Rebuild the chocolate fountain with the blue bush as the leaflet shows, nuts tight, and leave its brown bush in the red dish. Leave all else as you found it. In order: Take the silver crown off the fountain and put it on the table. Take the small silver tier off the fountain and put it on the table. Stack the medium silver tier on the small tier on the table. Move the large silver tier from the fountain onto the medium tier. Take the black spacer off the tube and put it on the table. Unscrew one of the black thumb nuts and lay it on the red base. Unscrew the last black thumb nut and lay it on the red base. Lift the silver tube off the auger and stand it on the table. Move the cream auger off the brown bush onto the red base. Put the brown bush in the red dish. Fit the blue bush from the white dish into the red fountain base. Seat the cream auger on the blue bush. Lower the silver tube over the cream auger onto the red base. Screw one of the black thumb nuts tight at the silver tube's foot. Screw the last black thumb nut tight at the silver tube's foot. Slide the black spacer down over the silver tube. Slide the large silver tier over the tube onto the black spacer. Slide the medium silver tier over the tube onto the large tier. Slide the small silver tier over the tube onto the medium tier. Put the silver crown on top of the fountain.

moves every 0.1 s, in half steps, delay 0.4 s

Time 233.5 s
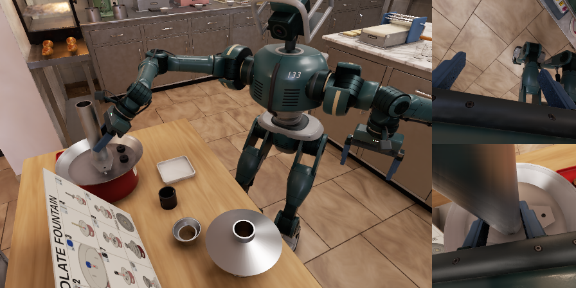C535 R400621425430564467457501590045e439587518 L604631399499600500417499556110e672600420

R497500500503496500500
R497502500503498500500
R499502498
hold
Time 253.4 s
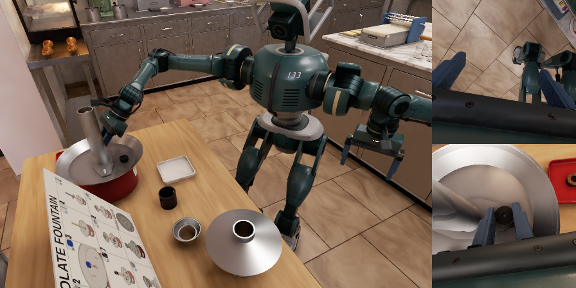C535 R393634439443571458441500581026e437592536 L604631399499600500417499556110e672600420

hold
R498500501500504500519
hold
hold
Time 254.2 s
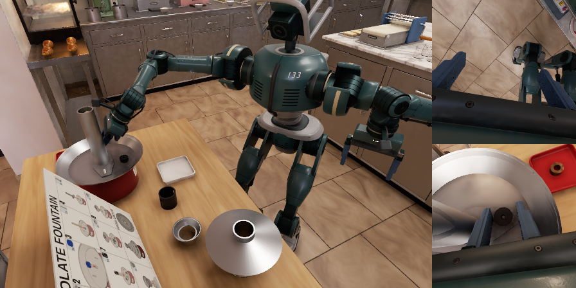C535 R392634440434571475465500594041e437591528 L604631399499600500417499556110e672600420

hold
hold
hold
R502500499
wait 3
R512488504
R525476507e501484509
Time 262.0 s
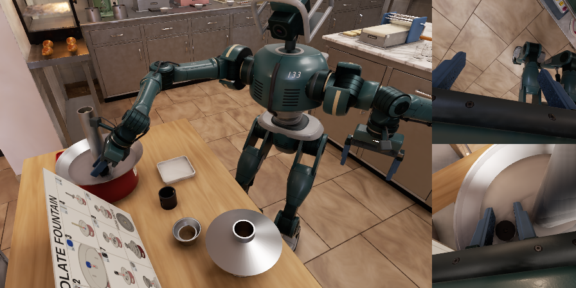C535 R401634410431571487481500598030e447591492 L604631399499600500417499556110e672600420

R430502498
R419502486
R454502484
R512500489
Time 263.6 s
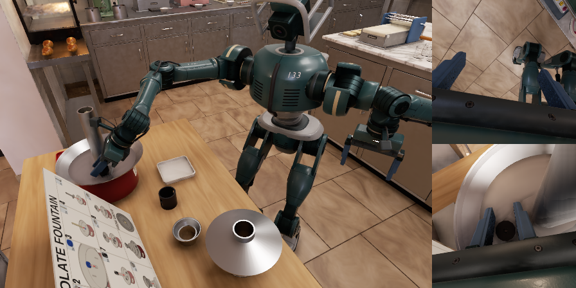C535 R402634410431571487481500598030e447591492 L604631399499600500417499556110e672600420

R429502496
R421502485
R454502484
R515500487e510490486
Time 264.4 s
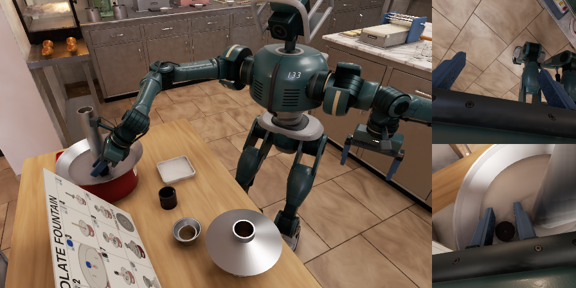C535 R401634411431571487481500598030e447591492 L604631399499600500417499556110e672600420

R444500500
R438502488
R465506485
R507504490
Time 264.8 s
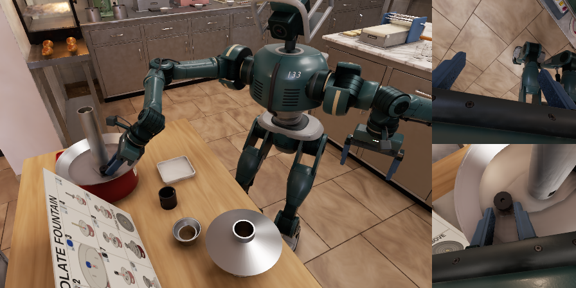C535 R413634412430570486481500598030e446589494 L604631399499600500417499556110e672600420

R552498500
R558498513
R535498515
R491498509
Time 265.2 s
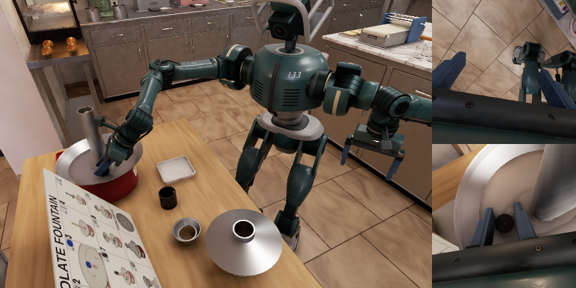C535 R404634411431571487481500598030e447590493 L604631399499600500417499556110e672600420

R447500498
R441502490
R468504486
R509502491
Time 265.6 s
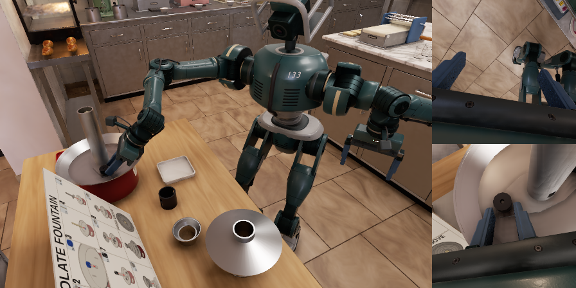C535 R412634412430570486481500598030e446589494 L604631399499600500417499556110e672600420

R553500502
R558498513
R535498515
R495500511
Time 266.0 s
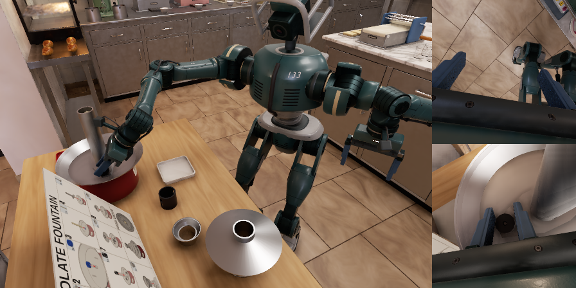C535 R404634411431571487481500598030e447590493 L604631399499600500417499556110e672600420

R467502502
R462502495
R477504495
R492502496
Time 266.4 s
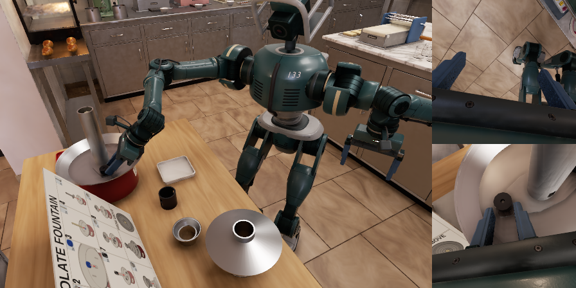C535 R413634412430571486481500598030e446589494 L604631399499600500417499556110e672600420

hold
hold
hold
R500500500500500500471
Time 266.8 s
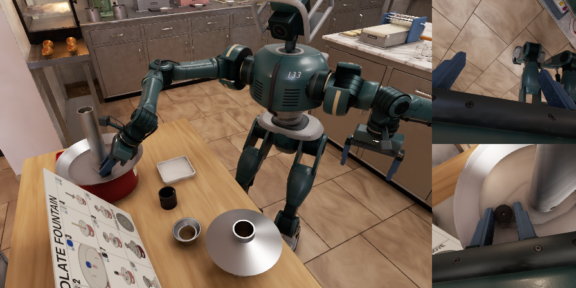C535 R408634411431571486481500598030e446590494 L604631399499600500417499556110e672600420

hold
hold
hold
R500500500500508500500
R500500503500524500500
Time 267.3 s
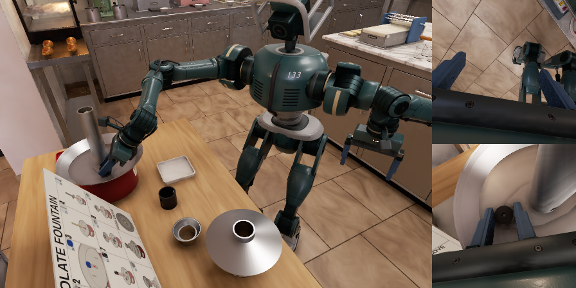C535 R407634411431571486481500598028e447590493 L604631399499600500417499556110e672600420

R500500503500536500500
R500500503500540500500
R500500503500532500500
R501500502500518500500
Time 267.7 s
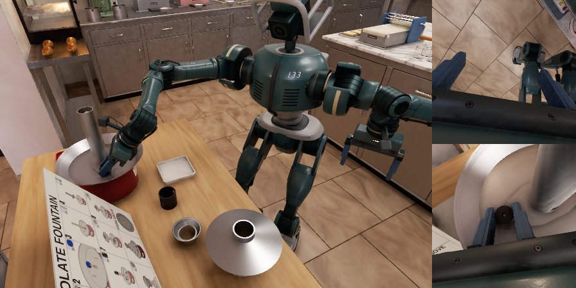C535 R407634411430571488483500599027e447590493 L604631399499600500417499556110e672600420

hold
hold
R500498500500516500500
R500498503500532500500
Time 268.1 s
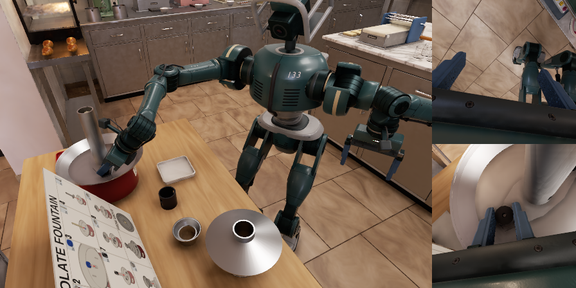C535 R407634412430571504506500600026e453591483 L604631399499600500417499556110e672600420

R500498503501538502500
R501498502501536502500
R501498502501524502500
hold
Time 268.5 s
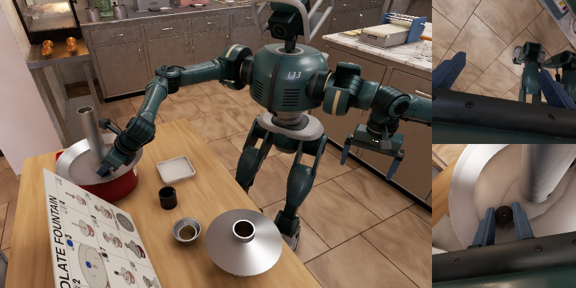C535 R407634412430571510515500599026e455592480 L604631399499600500417499556110e672600420

hold
hold
hold
hold
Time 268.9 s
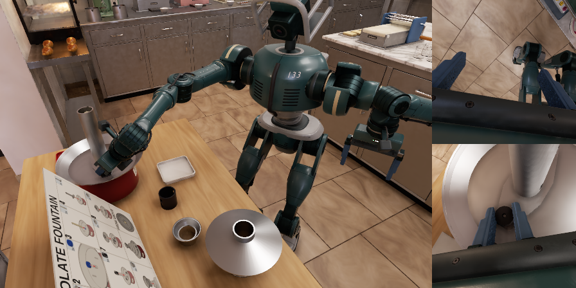C535 R407634412435571527537500593025e466595469 L604631399499600500417499556110e672600420

R500498500500502500510
R500498500500502500505
R502500499
hold
R499502498501496502500
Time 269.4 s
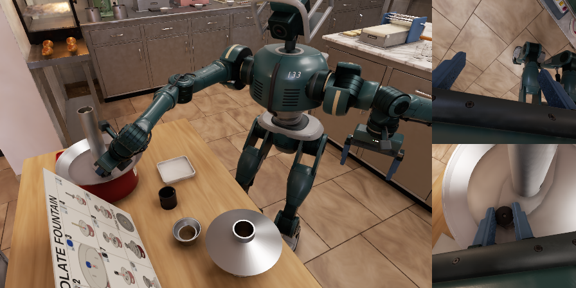C535 R407634412435571527538500593025e467595469 L604631399499600500417499556110e672600420

R497500495500488500500
R507500490500484500500
R530500486498482501500
R536500489500482500500
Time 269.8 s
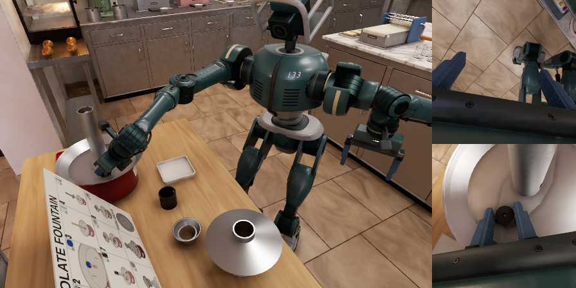C535 R407634412435571527538500592030e468595468 L604631399499600500417499556110e672600420

R527498500499482498500
R493498515500482500500
R449500519500482500500
R440502508500482500500
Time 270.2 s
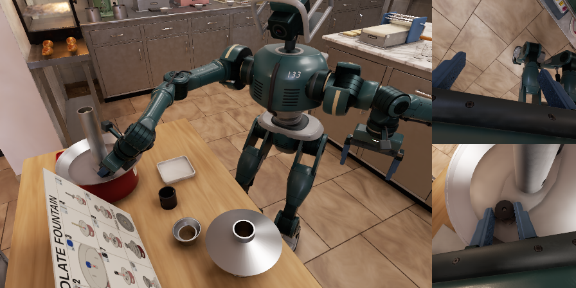C535 R410635411432570520528500596030e462593473 L603631399499600500417499556110e672600420

R460504496502484499500
R506502488502484499500
R551498489500482500500e488484518
R562498498498482501500
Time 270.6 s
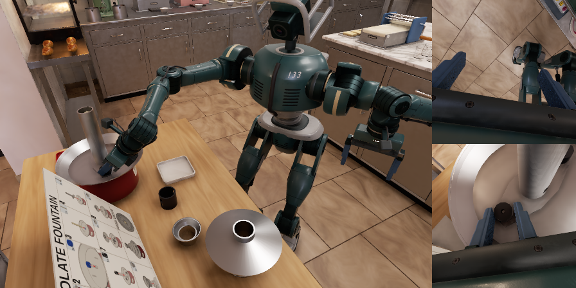C535 R407634412430570510514500599030e455591480 L604631399499600500417499556110e672600420

R539498507500482500500
R503500510499482498500
R467500506499482498500
R463500499500482500500
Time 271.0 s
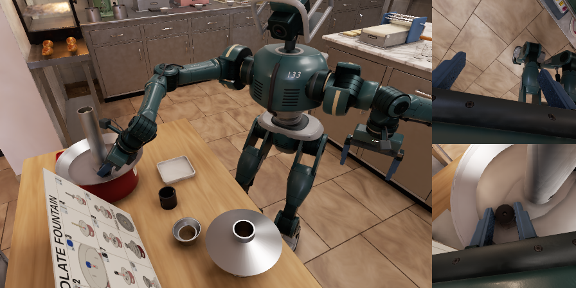C535 R409634411429570502502500600030e452591484 L603631399499600500417499556110e672600420

R478502496502484499500
R492502496502488499500
R498502497
hold
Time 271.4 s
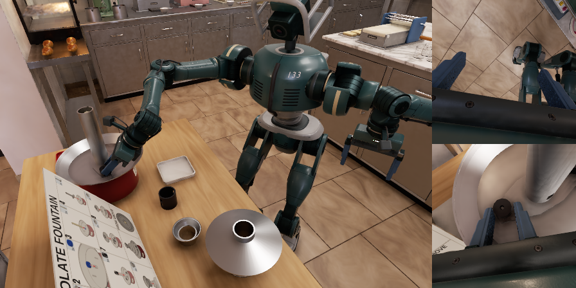C535 R409634412430571491488501599030e448589491 L604631399499600500417499556110e672600420

hold
hold
R500500500500500500470
hold
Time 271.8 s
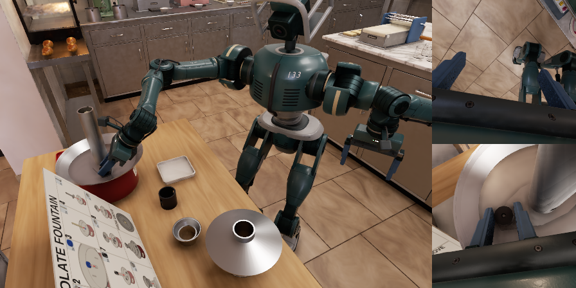C535 R407634411431571487481500598030e447589493 L604631399499600500417499556110e672600420

hold
hold
R500500500500508500500
R500500503500524500500
R500500503500538500500
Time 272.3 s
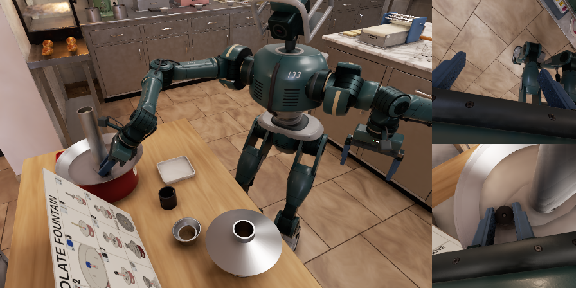C535 R407634411431571487481500598026e447589493 L604631399499600500417499556110e672600420

R500500503500542500500
R500500503500534500500
hold
hold
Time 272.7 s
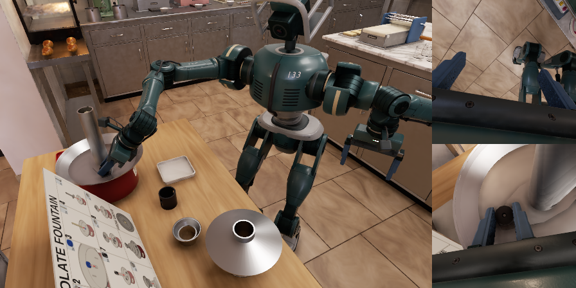C535 R407634411430571494491500600026e448590491 L604631399499600500417499556110e672600420

hold
R500500503501520502500
R500498503501536502500
R500498503500544500500
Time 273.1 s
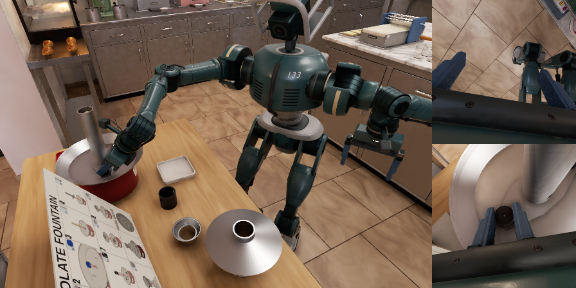C535 R407634412430571506509500600026e453591483 L604631399499600500417499556110e672600420

R501498502500540500500
R503498500500526503500
R504498499500512503500
hold
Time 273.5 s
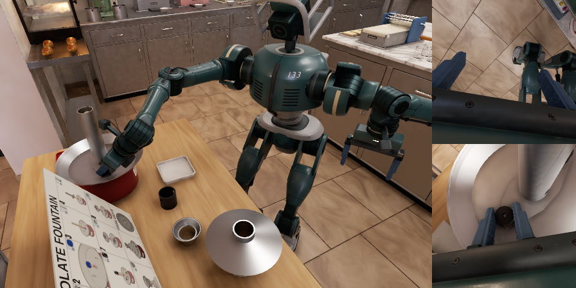C535 R407634412432571517524500597027e457592478 L604631399499600500417499556110e672600420

hold
R502498499499502498519
hold
hold
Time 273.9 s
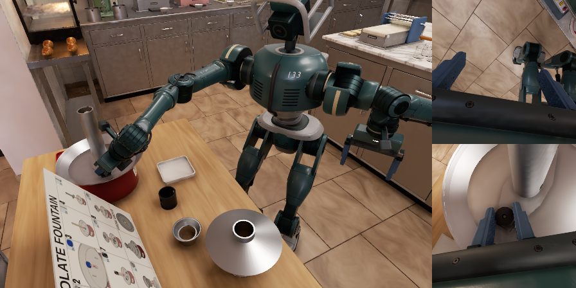C535 R407634413434570527538500593027e467594469 L603631399499600500417500556110e672600420

hold
hold
hold
R511490495
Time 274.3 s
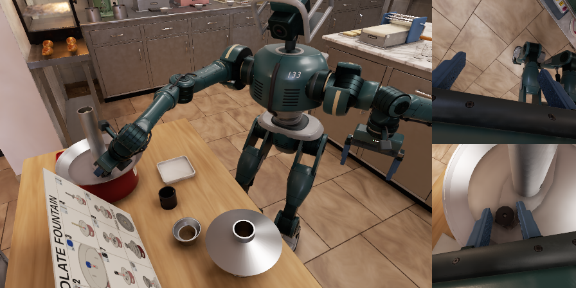C535 R407634412435571527538500592042e467594468 L604631399499600500417499556110e672600420

R522476489501496502500
R533466484501484502500
R536464482501472502503
R545468480500464503500
R555472481500462503505
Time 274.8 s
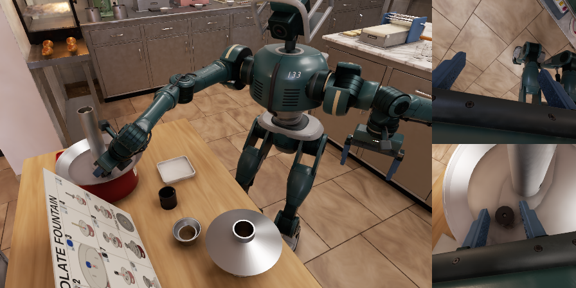C535 R408634412435571527539500592046e468594468 L604631399499600500417499556110e672600420

R567480484501462502500
R577488487500462500508
R581502494500462500500
R582516501500462500506
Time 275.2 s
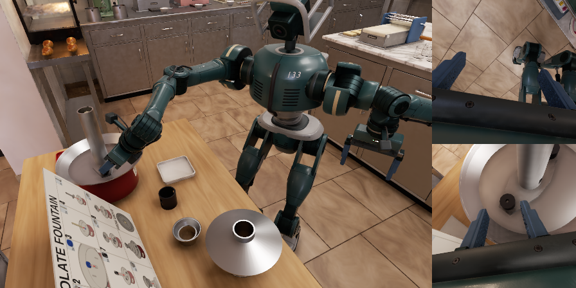C535 R416626408430570515521500598049e461588474 L604631399499600500417499556110e672600420

R572530505501460502500
R561538506501460502505
R547542508500462500500
R540540508498462501500e477508533
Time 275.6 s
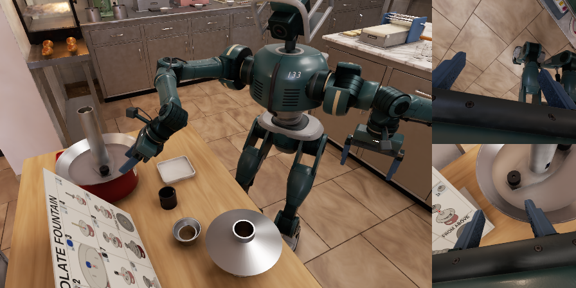C535 R429623405427568498497500600062e456584481 L604631399499600500417499556110e672600420

R532540507498462501500
R528538505500462500503
R523534505500460500500
R523532505498460501500
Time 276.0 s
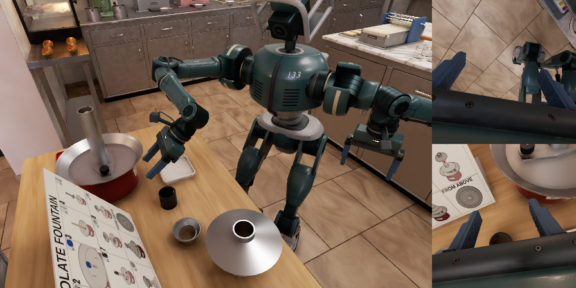C535 R445631407431567474465500594073e451585488 L604631399499600500417499556110e672600420

R522528504498462501500
R521526502498462501500
R521524502498462501500e483508539
R524522503498462501500e485506538
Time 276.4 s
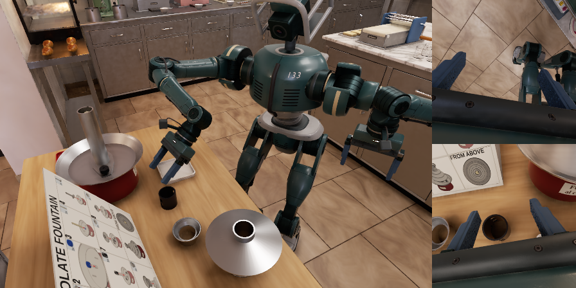C535 R451638408440566455440500580076e446588495 L604631399499600500417499556110e672601420

R523514501498466501500e489504530
R520510501500472500500
R512504499499484498500
hold
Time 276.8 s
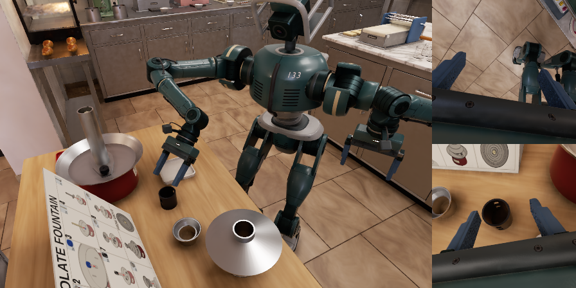C535 R456644409454565439420500560076e442591504 L604631399499600500417499556110e672600420

R500500500500498500500
hold
hold
R495510489
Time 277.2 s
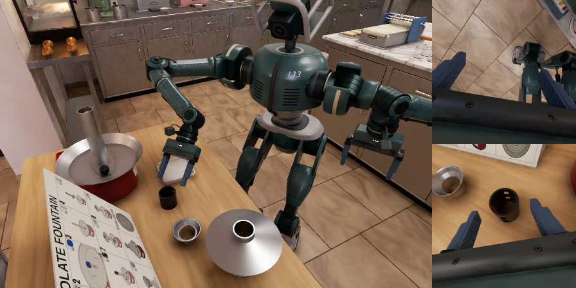C535 R459646409466564431410500544076e440592508 L604631399499600500417499556110e672600420

R489520478
R488528472
R486528470
R487524475
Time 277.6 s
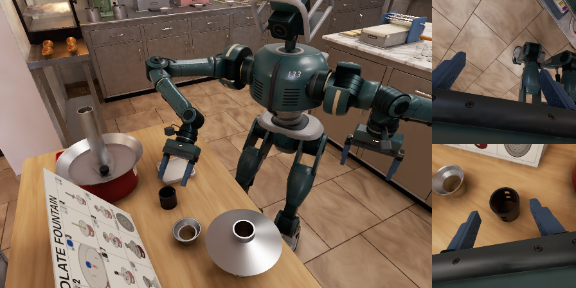C535 R459646409468564431409500542076e440592509 L604631399499600500417499556110e672600420

R492516481
R496508491
hold
hold
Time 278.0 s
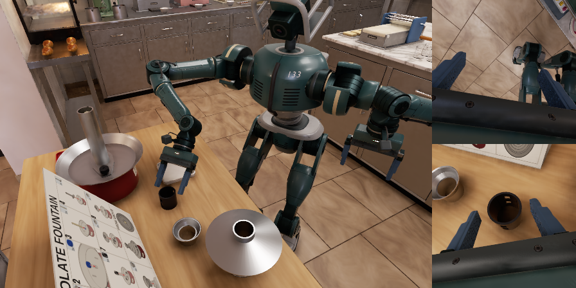C535 R457652403467564431409500542076e441595505 L604631399499600500417499556110e672600420

R500500500500500500488
hold
hold
hold
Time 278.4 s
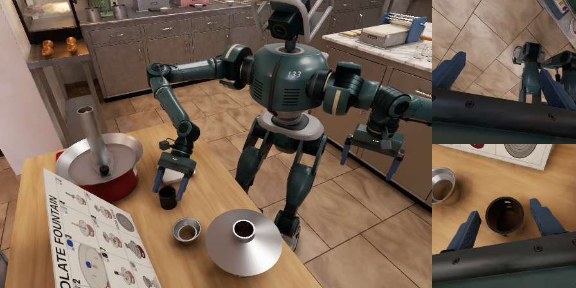C535 R456654401467564431409500542076e442596503 L604631399499600500417499556110e672600420

R500500500500500500486
hold
hold
hold
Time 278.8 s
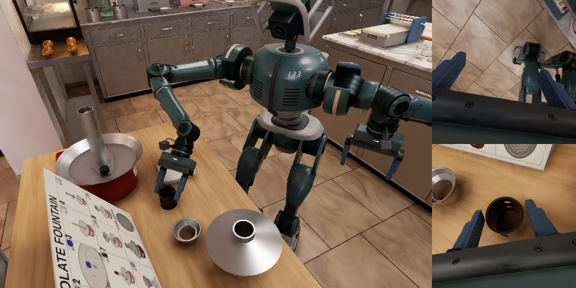C535 R456654401467564431409500542064e442596503 L604631399499600500417499556110e672600420

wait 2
R498480501e500486503
R496456501e499472508
R488426504e497456520
R480410509e496448530
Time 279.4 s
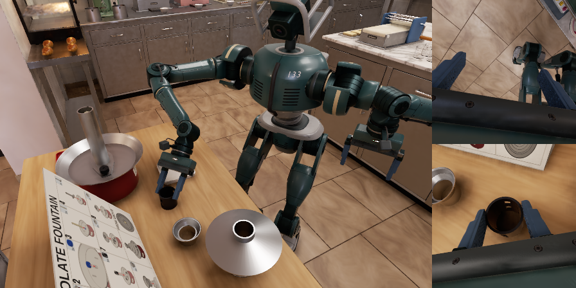C535 R456654401467564431409500542053e442596503 L604631399499600500417499556110e672600420

R469400515500498500500
R461400518
R458400517
R455400520
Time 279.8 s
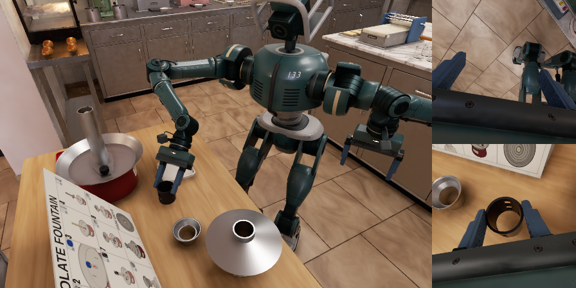C535 R455646401467564431409500542053e441591505 L604631399499600500417499556110e672600420

R455400520e502464538
R457402518500498500500e504466534
R457402518e505470528
R455402520e506472523
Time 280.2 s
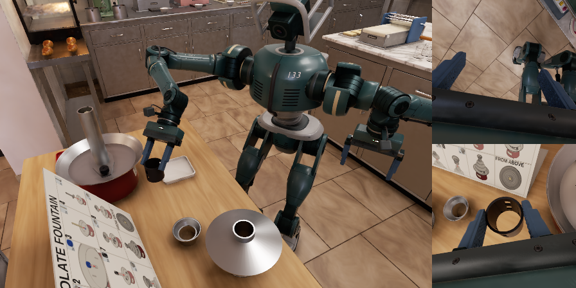C535 R447624405468564430409500541053e440582514 L604631399499600500417499556110e672600420

R452404519
R448406520500502500500
R439414524
R431424527498502501500
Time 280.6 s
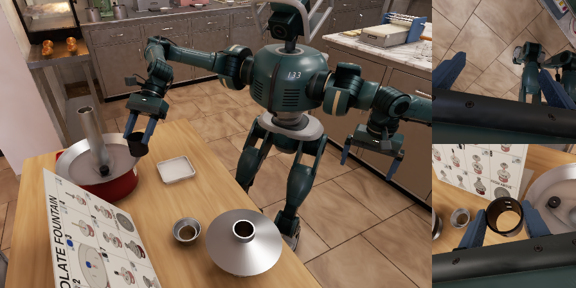C535 R439606409469564430409500541053e441575521 L604631399499600500417499556110e672601420

R419440531
R408460533
R408482533500502500500
R417498532
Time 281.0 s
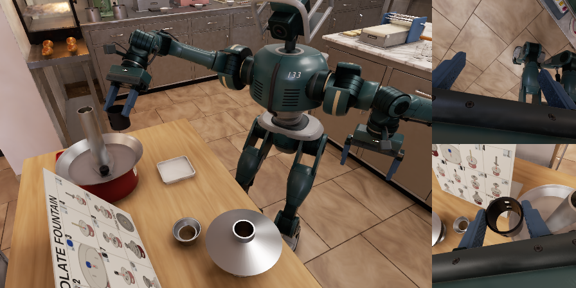C535 R427584414469565430409500541053e442571524 L604631399499600500417499556110e672600420

R445508522
R474514511501502502500
R492510503
R497504500
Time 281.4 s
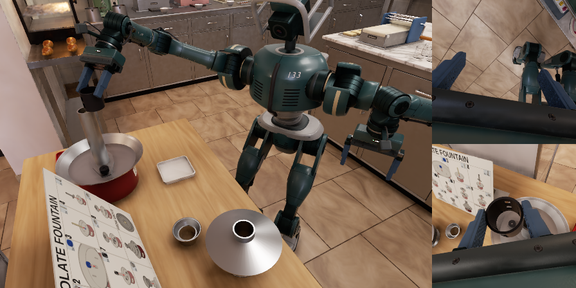C535 R409575421468564430409500541053e442571525 L604631399499600500417499556110e672600420

hold
hold
R501508502
R502516503
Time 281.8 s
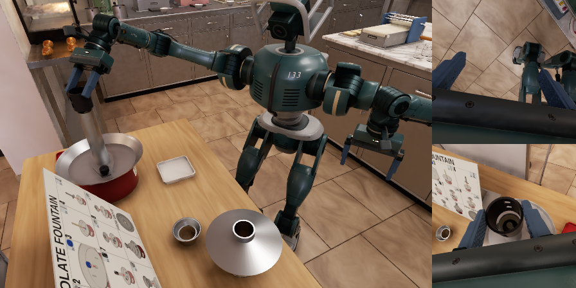C535 R401577424467565431409500542053e441573526 L604631399499600500417499556110e672600420

R502522503
R501530502e498506514
R500548500
R500568500
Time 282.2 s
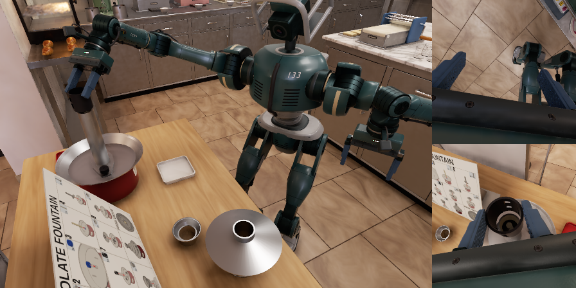C535 R401577424467565431409500543053e441573526 L604631399499600500417499556110e672600420

R500582500
R500584500499500498500
R501582502
R501582502
